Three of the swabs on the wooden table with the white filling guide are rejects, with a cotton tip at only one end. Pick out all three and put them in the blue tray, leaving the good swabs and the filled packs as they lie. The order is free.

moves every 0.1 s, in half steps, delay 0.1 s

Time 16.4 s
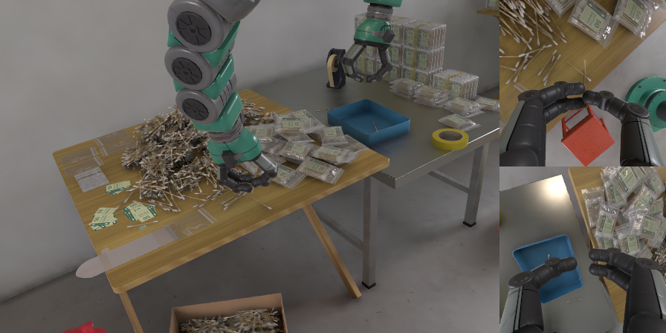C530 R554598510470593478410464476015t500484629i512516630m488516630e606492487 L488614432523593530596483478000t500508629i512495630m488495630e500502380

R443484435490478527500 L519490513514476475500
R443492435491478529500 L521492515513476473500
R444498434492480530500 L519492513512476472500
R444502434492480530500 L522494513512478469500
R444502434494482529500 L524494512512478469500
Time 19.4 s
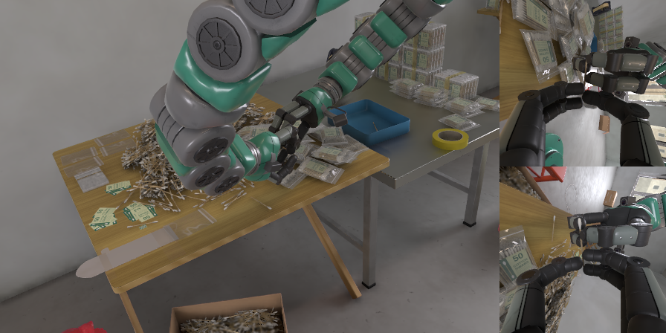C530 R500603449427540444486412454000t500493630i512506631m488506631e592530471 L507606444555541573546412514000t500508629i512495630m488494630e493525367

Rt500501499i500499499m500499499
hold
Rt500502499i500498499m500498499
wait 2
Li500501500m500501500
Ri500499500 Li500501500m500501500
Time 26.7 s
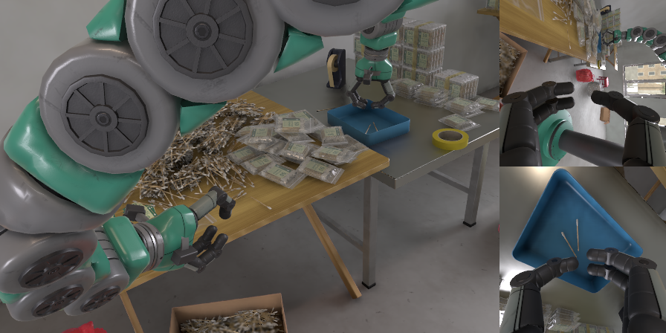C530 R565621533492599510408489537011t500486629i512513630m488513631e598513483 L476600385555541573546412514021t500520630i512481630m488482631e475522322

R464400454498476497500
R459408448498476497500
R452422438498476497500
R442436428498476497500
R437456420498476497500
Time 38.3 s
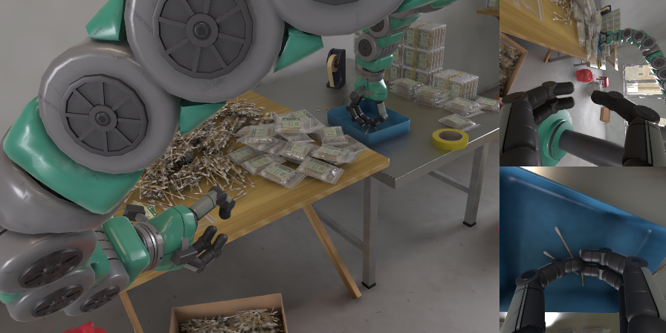C530 R565642537492599514430484570000t500492629i512506630m488505631e600540482 L476600385555541573546412514021t500520630i512481630m488482631e475522322

Rt500498500i500502500m500501500
R500502500t500497500i500503500m500502500
Rt500497500i500503500m500503500
Rt500493501i500506500m500507500 L500500500
Rt500493501m500507500
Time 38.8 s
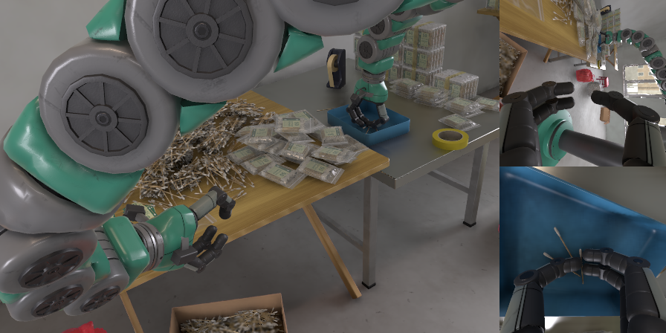C530 R565642537491599514430484570001t500489629i512508630m488507631e600540482 L476600385555541573546412514021t500520630i512481630m488482631e475522321

Rt500493501
Rt500494501m500503500
hold
hold
Rt500498502
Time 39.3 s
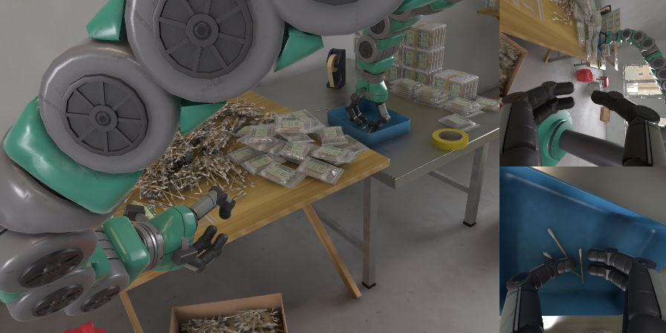C530 R565642537491599514430484570014t500482628i512513630m488514631e600540482 L476600385555541573546412514021t500520630i512481630m488482631e475522322

hold
hold
R500478500t500495502i500504500m500504499
R500450500t500488502i500510500m500509499
R500424500t500489500i500512500m500512500
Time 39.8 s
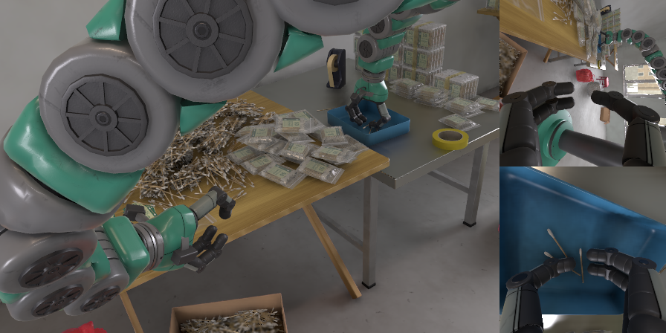C530 R565639537492599513430485570018t500480630i512515630m488515631e599533483 L476600385555541573546412514021t500520630i512481630m488482631e475522322

R502410499t500494499i500510500
R504410495t500499499
R504420495
R504434495t500501500
R502450496
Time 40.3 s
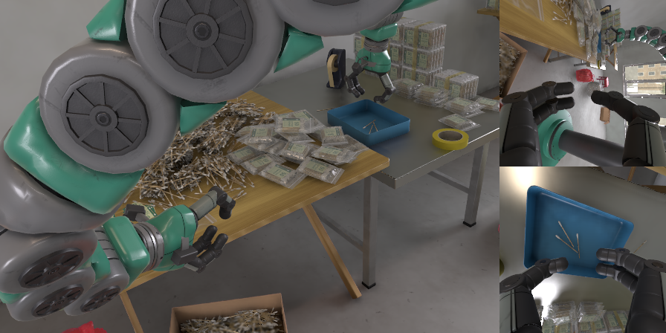C530 R566616536491599514430484570037t500472629i512526631m488526631e599508484 L477600385555541573546412514021t500520630i512481630m488482631e475522322

R500472497
R499492498
hold
hold
hold
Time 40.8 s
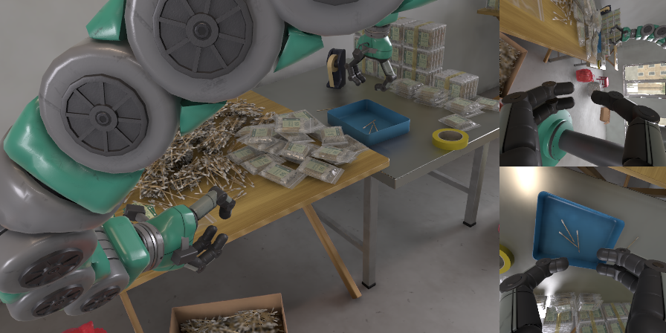C530 R566612535491599514430484570037t500473629i512526631m488526631e599504483 L476600385555541573546412514021t500520630i512481630m488482631e475522322

hold
R502500499
R502502499
hold
hold
hold
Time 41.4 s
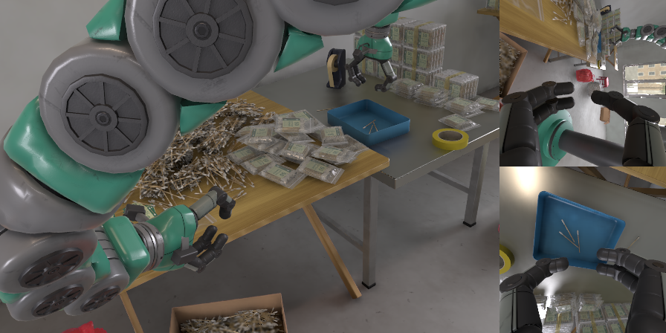C530 R566612535491599514430484570037t500473629i512526631m488526631e599504483 L476600385555541573546412514021t500520630i512481630m488482631e475522322

hold
hold
hold
hold
hold
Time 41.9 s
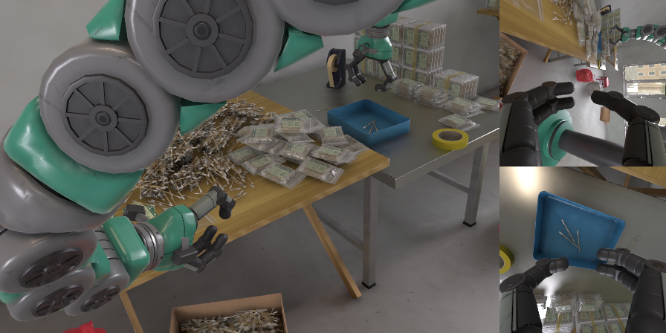C530 R566612535491599514430484570037t500473629i512526631m488526631e599504483 L476600385555541573546412514021t500520630i512481630m488482631e475522322

hold
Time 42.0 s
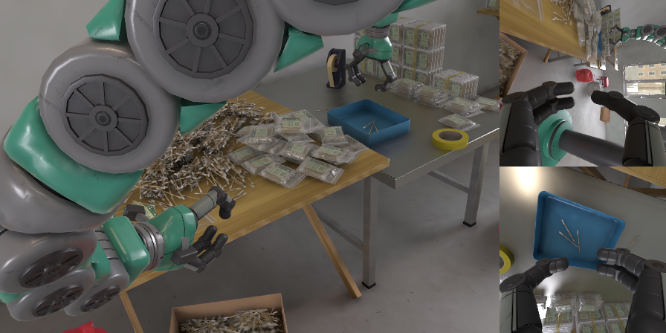C530 R566612535491599514430484570037t500473629i512526631m488526631e599504483 L476600385555541573546412514021t500520630i512481630m488482631e475522322

hold
hold
hold
hold
hold
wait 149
done
